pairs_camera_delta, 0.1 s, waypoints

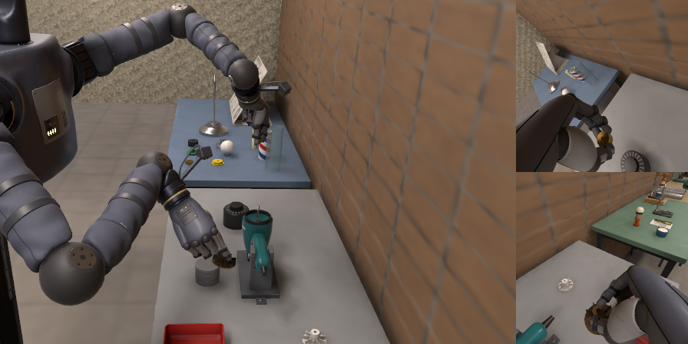R -69 164 1048, 46 71 53, 37 38 -85, 4, tips 15 33 124, 15 61 125, 6 45 63, -10 43 56, -22 42 51. L 1 -91 1395, -6 92 39, -31 35 -88, 12, tips 16 -33 124, 23 -59 125, 6 -61 125, -10 -43 56, -22 -42 51. Camera 735, 5 -92 -39

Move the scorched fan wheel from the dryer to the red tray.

R: position x=-19 y=+40 z=-30 rotation rx=-0.9 ry=+3.7 rz=+2.8 grip=-4 thumb thumb_x=+1 thumb_y=+12 thumb_z=-4 index index_x=+2 index_y=-13 index_z=-4 middle middle_x=+0 middle_y=+0 middle_z=+1 ring ring_x=+0 ring_y=+0 ring_z=+0 little little_x=+1 little_y=-1 little_z=+1 | L: position x=+1 y=+0 z=+0 rotation rx=+0.1 ry=-0.4 rz=-0.2 grip=-12 thumb thumb_x=+3 thumb_y=-22 thumb_z=-8 index index_x=-2 index_y=+9 index_z=-3 middle middle_x=+0 middle_y=+13 middle_z=-6 ring ring_x=+0 ring_y=+0 ring_z=+0 little little_x=+1 little_y=+1 little_z=+1
